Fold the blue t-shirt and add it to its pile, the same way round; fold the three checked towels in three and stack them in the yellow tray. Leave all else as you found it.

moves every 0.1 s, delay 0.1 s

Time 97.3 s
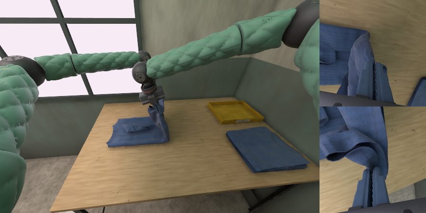C536 R499595366531595504595469511003e598500337 L492596425531595503595469511003e372538349 E508535

R487507497500500498500 L486507498501500498500
R482509497501500497500 L482509498501500497500
R477513496501500496500 L478512497501500496500
R476514496500500496500e464510513 L475514497500500496500
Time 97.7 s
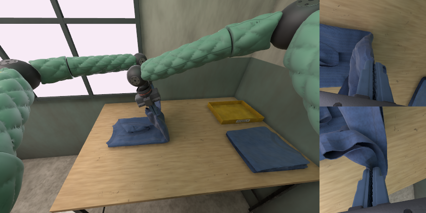C536 R493599365533594504594466511003e590501339 L487599425534594504594466510003e367541346 E508535

R476516496500500496500 L476516497500500496500
R477515496501500496500 L478516496501500496500
R478517496501500496500 L477517496501499496500e484515489
R478517496500500497500 L478516497501500496500
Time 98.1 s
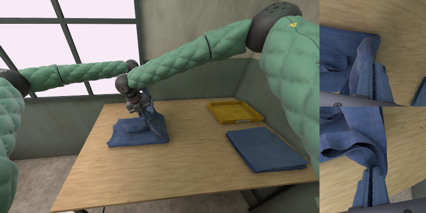C536 R483606364540592504591460510003e576505343 L477607424539592505591460510003e358548340 E508535

R478518496500500497500 L479517497500500497500
R479519496501500497500 L478519497500500497500
R479520496501500497500e466517507 L479519497500500497500
R479520496501500497500e465518506 L479520497500500497500
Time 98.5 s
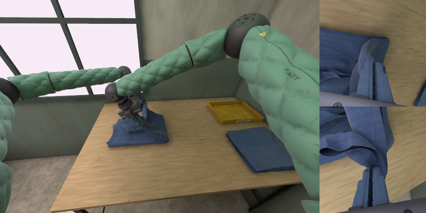C536 R474614363544590505589455510003e563510346 L467614423544590505589456510003e350552334 E508535

R479520497501500497500e466519505 L480520497501500497500
R480520497500500497500 L480521497501500497500
R480520496500500497500 L479520497501500497500
R480520497501500497500 L479520498500500497500
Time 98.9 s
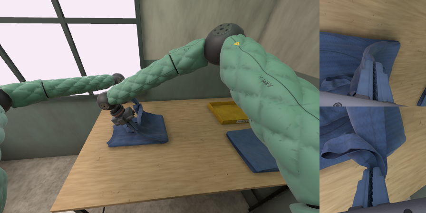C536 R465624362549587505587451510003e550516348 L458624422548587506587451510003e345558328 E508535

R479521497501500498500 L479520497500500497500
R479521496500500498500 L479520497500500497500e494511493
R479520496500500498500e471530502 L479520497501500498500
R479520496501499498500e477542505 L479519498501500498500
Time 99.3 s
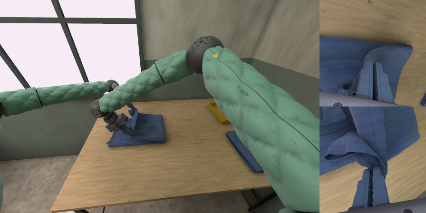C536 R456633361552585505585448509003e538524348 L449633421552585506584447510003e340563322 E508535

R479520497e478542504 L479520497
R480520497500500499500e472531499 L479520497500499499500
R480520497500500498500e469526496 L479520497500499498500
R478519496501500498500e473535497 L480519497500500498500
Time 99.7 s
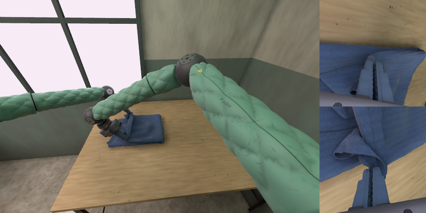C536 R447642360554584506583445510003e529536349 L439642420554584507583445510003e336566317 E508535

R480517497e482545500 L481517497501500498500
R484517497500500499500e487547500 L483516498
R490512498e490536499 L489511499
R493507498501500499500e490527498 L494506498500500500500e503505504
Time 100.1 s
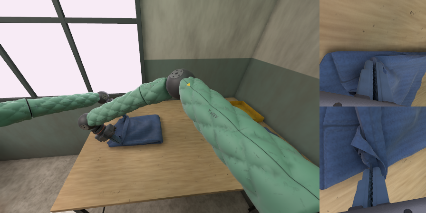C536 R438651359557582506582443509003e522551349 L431651420557582507581443510003e334569313 E508535

R497501498e492517498 L497501498e503508503
L499499498500500500500e503507503
R501498499
hold
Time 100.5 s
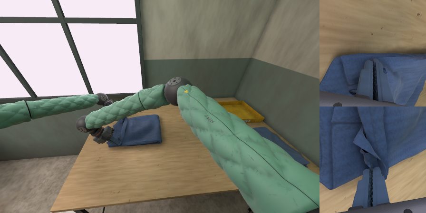C536 R436653358557582506581442509003e521556348 L429653419557582507581442510003e333570312 E508535

hold
hold
L501498500
R502498499 L502497500
hold
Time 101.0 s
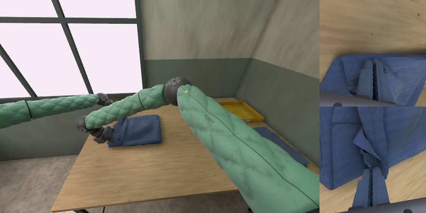C536 R436653358557582507581442509003e521556348 L429653420557582507581442510003e333570313 E508535

hold
hold
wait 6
R496500499e492512498 L496500498
R491502498499499501500e491520497 L491502497500501500500e502506502
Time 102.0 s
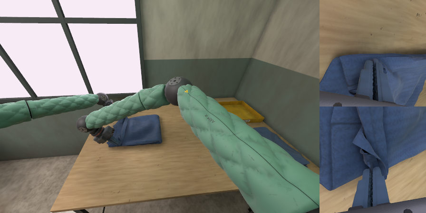C536 R436653359557582507581442509003e521556349 L429653420557582507581442509003e333570313 E508535

R489503497e490523497 L489503497
R491502498500500500500e490522496 L491501498500500500500e501503501
R494500499e492519497 L493500498e503501503
R497498499501500500515e495515497 L496496500500500500515
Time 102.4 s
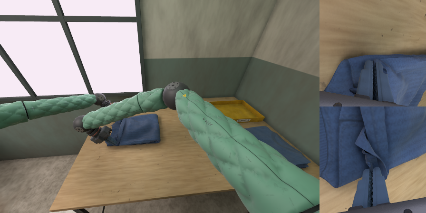C536 R432654358557582506581443510003e520562348 L425654419557582506581442509003e332571311 E508535

R499500497 L499500498
R498497499500500500533 L499497499500500500533
R496496499e495514497 L497496498
R496496498e496519497 L496495498
